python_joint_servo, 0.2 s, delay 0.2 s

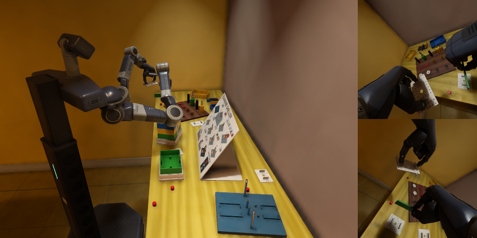R joints 30 79 -51 90 69 -87 8, 554 -76 241, 5 5 -100, 75 65 7, 0, tips 15 37 125, 17 51 125, 6 45 64, -10 42 58, -22 41 52. L joints -48 88 47 81 -57 -100 -26, 571 66 290, -1 -1 -100, -99 15 1, 34, tips 14 -13 125, 15 -78 125, 6 -45 62, -10 -43 56, -22 -42 51. Torso joints 564. Base. Camera -449 -1114 795, 66 60 -46, 66 -75 -2
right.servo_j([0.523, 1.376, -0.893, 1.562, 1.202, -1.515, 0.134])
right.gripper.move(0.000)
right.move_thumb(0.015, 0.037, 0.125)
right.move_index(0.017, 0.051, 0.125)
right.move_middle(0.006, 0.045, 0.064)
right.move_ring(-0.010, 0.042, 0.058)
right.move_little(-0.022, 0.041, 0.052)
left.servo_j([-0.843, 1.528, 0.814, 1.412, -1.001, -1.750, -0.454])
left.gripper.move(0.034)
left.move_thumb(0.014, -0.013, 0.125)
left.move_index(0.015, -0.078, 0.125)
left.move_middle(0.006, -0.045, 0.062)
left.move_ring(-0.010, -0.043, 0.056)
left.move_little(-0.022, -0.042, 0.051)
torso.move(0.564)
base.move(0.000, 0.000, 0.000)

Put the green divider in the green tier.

right.servo_j([0.527, 1.375, -0.890, 1.568, 1.204, -1.516, 0.135])
right.move_thumb(0.016, 0.047, 0.122)
right.move_index(0.018, 0.047, 0.123)
right.move_ring(-0.010, 0.042, 0.057)
right.move_little(-0.021, 0.041, 0.052)
left.servo_j([-0.848, 1.528, 0.811, 1.415, -1.003, -1.752, -0.453])
left.gripper.move(0.018)
left.move_thumb(0.015, -0.026, 0.123)
left.move_index(0.016, -0.066, 0.124)
left.move_middle(0.006, -0.045, 0.063)
left.move_little(-0.021, -0.042, 0.051)
base.move(-0.026, -0.065, 0.000)
